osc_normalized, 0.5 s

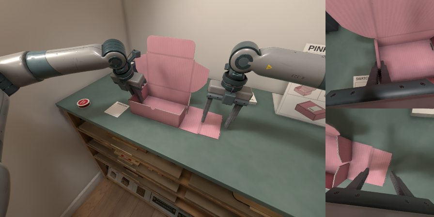R 558 -105 27, 1 6 -100, -10 -99 -6, 80. L 635 240 33, 38 -8 -92, -21 -98 0, 9. Base. Head 12 40. Camera 136 19 423, 75 16 -65, 21 -98 0

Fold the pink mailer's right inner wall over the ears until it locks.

[0.030, 0.024, -0.081, 0.000, 0.000, 0.000, -0.25, 0.000, 0.000, 0.000, 0.000, 0.000, 0.000, 0.93, 0.000, 0.000, 0.000, 0.000, 0.000]
